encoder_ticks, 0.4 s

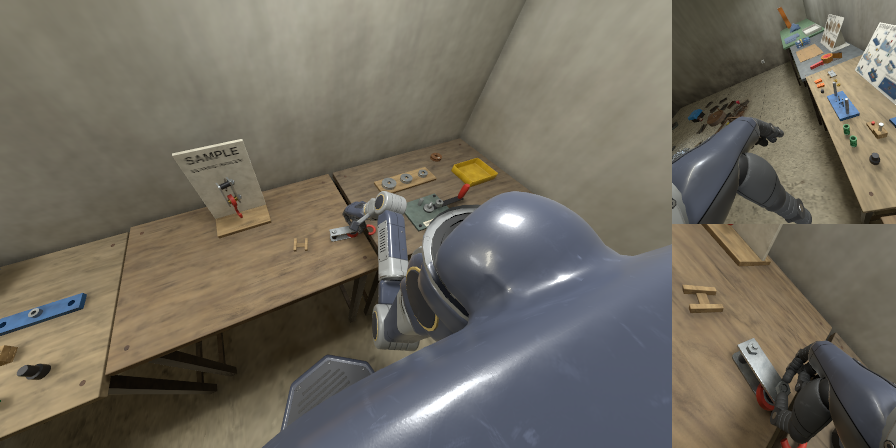R joints 26 10 13 92 23 -74 -43, 447 -384 863, 0 0 -100, 100 4 0, 6, tips 17 31 107, 18 60 109, 7 44 68, -10 40 60, -21 40 54. L joints 99 103 -65 119 68 -107 107, 341 480 1231, 25 8 -97, -3 -100 -9, 96, tips 15 12 123, 21 -106 124, 4 -106 125, -13 -107 122, -28 -104 102. Torso joints 671. Base. Head -36 53. Camera 92 -43 1524, 49 -36 -80, -59 -81 0
2343,2157,2200,3095,2305,1209,1557,6,17,31,107,18,60,109,7,44,68,-10,40,60,-21,40,54,3170,3218,1312,3407,2826,834,3261,96,15,12,123,21,-106,124,4,-106,125,-13,-107,122,-28,-104,102,671,0,0,2048,1634,2648

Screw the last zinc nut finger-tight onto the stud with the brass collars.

2217,2094,2147,3158,1924,1296,2241,0,18,33,105,19,56,106,7,44,65,-10,41,59,-21,41,52,3169,3218,1311,3406,2825,834,3261,96,15,12,123,21,-106,124,4,-106,125,-13,-107,122,-28,-104,102,671,0,0,2048,1635,2648
